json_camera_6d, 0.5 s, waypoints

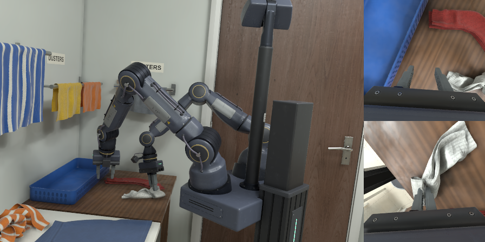R -125 302 1523, 14 99 -3, -78 13 61, 5. L -336 239 1487, -15 87 46, 97 4 24, 48. Base. Camera 552, 8 -99 -13
{"right": {"position": [-0.125, 0.302, 1.523], "rotation": [-0.604, 0.059, -0.795, -0.785, 0.130, 0.606], "gripper": 0.005}, "left": {"position": [-0.336, 0.239, 1.487], "rotation": [-0.193, -0.484, 0.853, 0.969, 0.042, 0.244], "gripper": 0.048}, "base": [0.000, 0.000, 0.000]}

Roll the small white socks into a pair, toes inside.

{"right": {"position": [-0.135, 0.308, 1.531], "rotation": [-0.604, 0.063, -0.795, -0.721, 0.382, 0.578], "gripper": 0.000}, "left": {"position": [-0.336, 0.239, 1.487], "rotation": [-0.193, -0.484, 0.854, 0.968, 0.046, 0.245], "gripper": 0.048}, "base": [0.000, 0.000, 0.000]}
